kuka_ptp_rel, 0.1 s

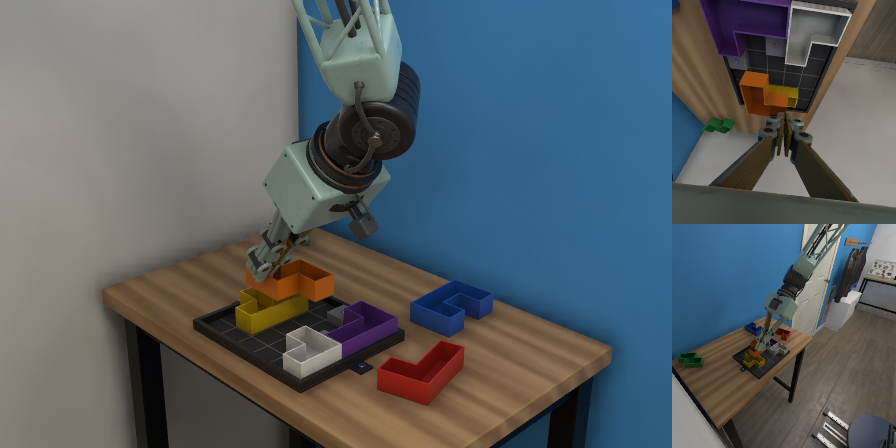R joints -9 48 102 65 44 -134, 808 345 107, 1 64 -77, -100 1 0, 0. Torso joints 167. Camera 127 -513 607, 64 67 -37, 72 -69 0

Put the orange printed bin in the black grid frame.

PTP_REL {A1 0.84, A2 0.32, A3 -0.24, A4 -0.46, A5 0.35, A6 -0.37}
GRIP(0.0)
